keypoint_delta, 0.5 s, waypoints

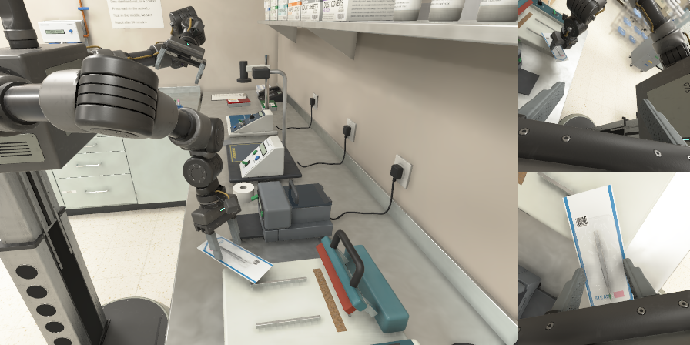R -83 496 562, 22 96 -17, -62 0 -79, 56. L -248 140 944, -12 51 -85, -92 -38 -10, 110. Camera 608, -1 46 89, 100 1 0

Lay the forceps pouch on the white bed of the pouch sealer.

R572504392470501550556501526 L500500500
